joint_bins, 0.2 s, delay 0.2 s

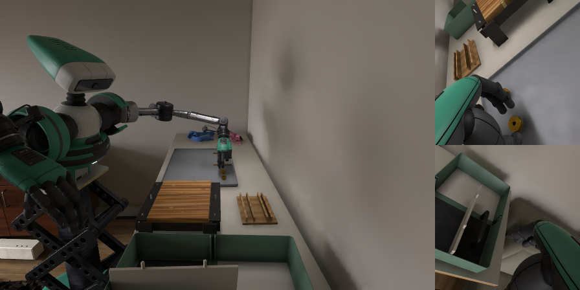R joints 17 65 44 105 71 -106 -2, 401 -523 297, -1 0 -100, 100 -2 -1, 96, tips 15 -12 123, 21 106 124, 4 106 125, -13 107 122, -28 104 102. L joints 91 60 -92 60 129 -75 -89, 560 380 56, 1 -1 -100, -17 99 -1, 36, tips 15 -22 125, 24 -73 125, 6 -72 125, -10 -40 66, -21 -39 59. Torso joints 203. Base. Camera 767 -884 566, -17 94 -30, 98 18 0

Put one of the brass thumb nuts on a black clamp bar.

128 128 128 128 128 128 128 255 128 128 128 128 128 128 128 128 128 128 128 128 128 128 128 121 117 129 113 129 130 121 95 128 128 128 128 128 128 128 128 128 128 128 128 128 128 128 128 128 128 128
